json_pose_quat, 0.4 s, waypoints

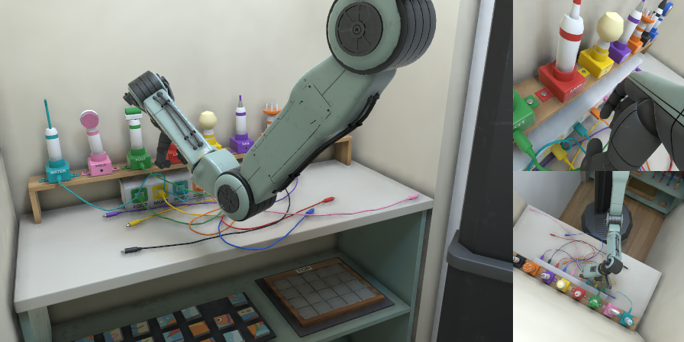R 678 -208 125, 23 2 -97, -23 -97 -8, 22, tips 22 28 129, 22 85 131, 8 53 89, -13 48 80. Base. Camera -127 633 533, 51 -79 -35, -84 -54 -2
{"arm": {"position": [0.678, -0.208, 0.125], "rotation": [0.025, -0.986, 0.117, -0.114], "gripper": 0.022, "thumb": [0.022, 0.028, 0.129], "index": [0.022, 0.085, 0.131], "middle": [0.008, 0.053, 0.089], "ring": [-0.013, 0.048, 0.080]}, "base": [0.000, 0.000, 0.000]}

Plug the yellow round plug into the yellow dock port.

{"arm": {"position": [0.696, -0.186, 0.142], "rotation": [0.070, -0.990, -0.108, -0.062], "thumb": [0.022, 0.027, 0.129], "middle": [0.008, 0.053, 0.088]}, "base": [0.000, 0.000, -0.001]}
